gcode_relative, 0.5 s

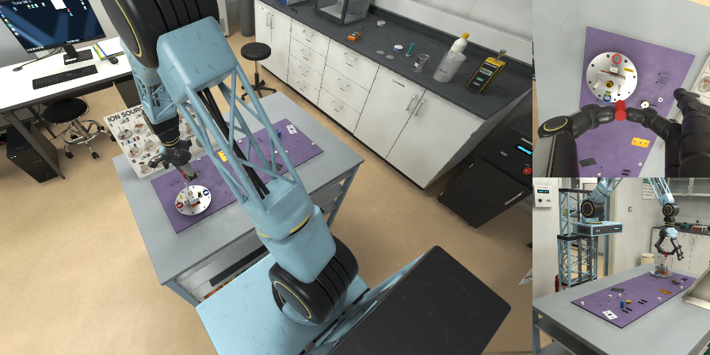R 666 73 161, 0 0 -100, 99 16 0, 12, tips 0 -20 157, 30 95 176, 0 15 159, -30 95 176. Base. Camera 0 159 913, 49 -36 -80, -59 -81 0

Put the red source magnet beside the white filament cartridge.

G91 G1 X-20.4 Y58.7 Z-15.3 A-0.5 B-0.1 C-10.3 S0.0
